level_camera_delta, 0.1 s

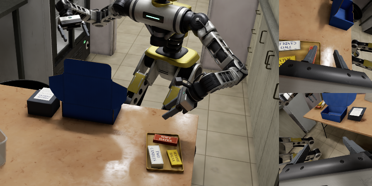R -273 681 1796, 45 53 -72, -86 3 -52, 110. L 155 747 1236, -65 73 21, 21 -10 97, 55. Base. Camera 1518, 3 48 88, 100 -6 0

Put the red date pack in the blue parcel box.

L521525468491500493500 B500500500
